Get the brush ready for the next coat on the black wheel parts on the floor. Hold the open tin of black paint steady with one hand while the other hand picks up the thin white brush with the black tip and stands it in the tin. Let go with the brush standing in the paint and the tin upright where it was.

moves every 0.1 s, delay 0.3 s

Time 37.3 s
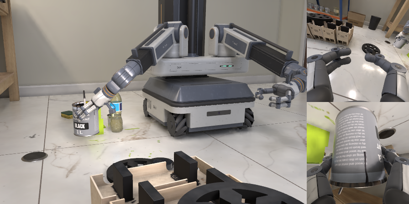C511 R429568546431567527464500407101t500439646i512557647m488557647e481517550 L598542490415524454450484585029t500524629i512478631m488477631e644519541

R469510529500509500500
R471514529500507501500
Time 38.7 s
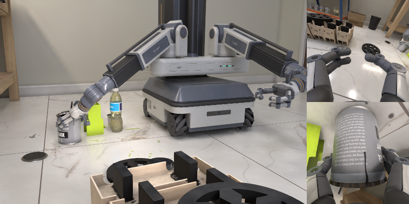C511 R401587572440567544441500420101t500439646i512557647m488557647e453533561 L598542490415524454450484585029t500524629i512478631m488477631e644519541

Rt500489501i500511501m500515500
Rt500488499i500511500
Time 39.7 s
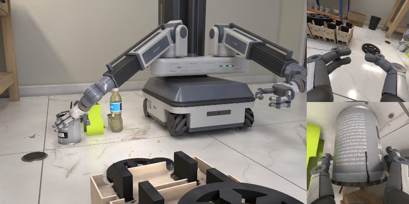C511 R402586572440567544441500420126t500425645i512574646m488574646e453533561 L598542490415524454450484585029t500524629i512478631m488477631e644519541

R522461483
R521460484
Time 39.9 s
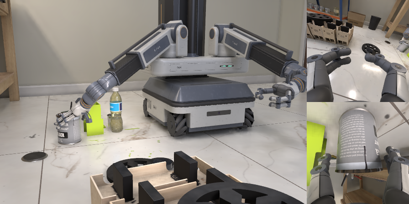C511 R405582569440567544441500420126t500425645i512575646m488574646e456530559 L598542490415524454450484585029t500524629i512478631m488477631e644519541

R521459485
R519461485
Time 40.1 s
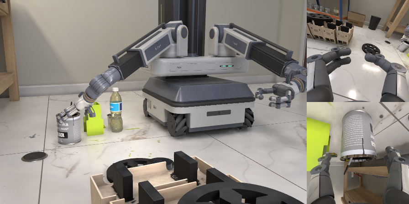C511 R409576566440567544441500419126t500425645i512574647m488574646e460524557 L598542490415524454450484585029t500524629i512478631m488477631e644519541

R515467489
R510476493
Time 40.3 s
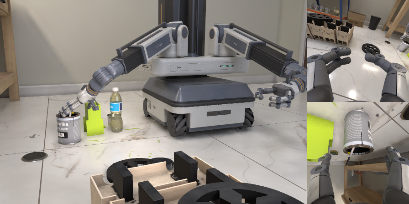C511 R413567563440567544441500419126t500425645i512573647m488574646e464517555 L598542490415524454450484585029t500524629i512478631m488477631e644519541

R505487496
hold
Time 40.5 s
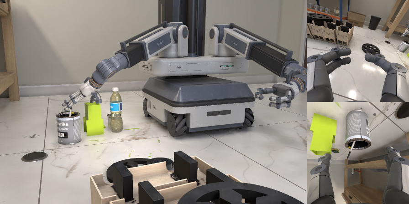C511 R419557559440567544441500419126t500425645i512573647m488574646e468510552 L598542490415524454450484585029t500524629i512478631m488477631e644519541

R500498500
hold
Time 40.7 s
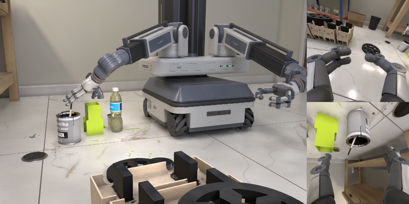C511 R420553558440567544441500419126t500425645i512573647m488574646e470505551 L598542490415524454450484585029t500524629i512478631m488477631e644519541

hold
hold
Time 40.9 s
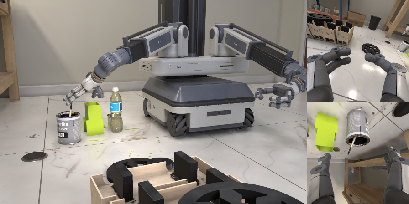C511 R421553557440567544441500420126t500425645i512573647m488574646e470505551 L598542490415524454450484585029t500524629i512478631m488477631e644519541

hold
hold
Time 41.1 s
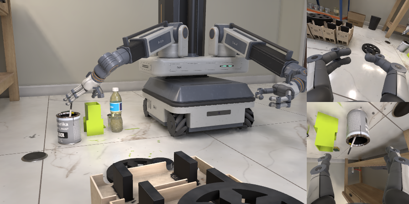C511 R421552557440567544441500420126t500425645i512573647m488574646e470505551 L598542490415524454450484585029t500524629i512478631m488477631e644519541

hold
hold
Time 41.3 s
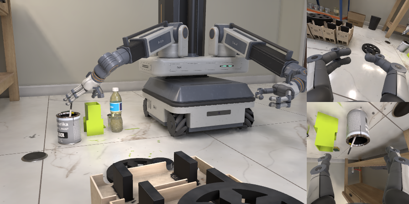C511 R421552557440567544441500420126t500425645i512573647m488574646e470505551 L598542490415524454450484585029t500524629i512478631m488477631e644519541

hold
hold
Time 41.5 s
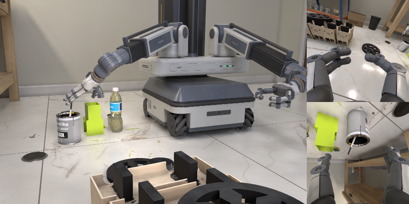C511 R421552557440567544441500420126t500425645i512573647m488574646e470505551 L598542490415524454450484585029t500524629i512478631m488477631e644519541

hold
hold
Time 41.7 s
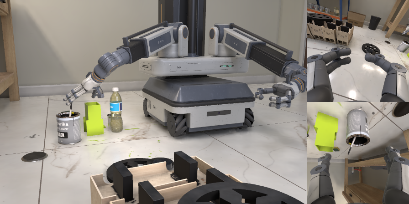C511 R421552557440567544441500420126t500425645i512573647m488574646e470505551 L598542490415524454450484585029t500524629i512478631m488477631e644519541

hold
hold
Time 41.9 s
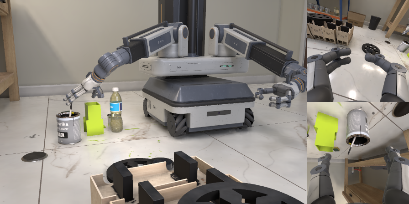C511 R421552557440567544441500420126t500425645i512573647m488574646e470505551 L598542490415524454450484585029t500524629i512478631m488477631e644519541

hold
hold
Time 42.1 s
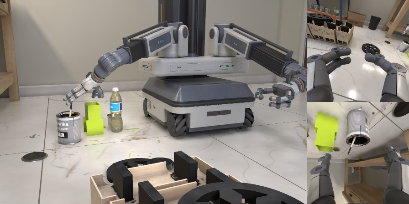C511 R421552557440567544441500420126t500425645i512573647m488574646e470505551 L598542490415524454450484585029t500524629i512478631m488477631e644519541

done
